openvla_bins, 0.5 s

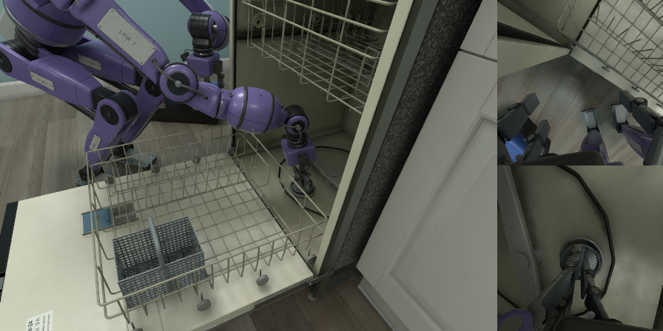R 182 51 1004, 19 74 64, -97 25 0, 5. L -153 -230 1041, -4 78 62, -33 57 -75, 128. Camera 855, 4 -78 -62

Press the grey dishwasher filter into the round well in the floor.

131 135 134 128 128 128 0 128 128 128 128 128 128 255
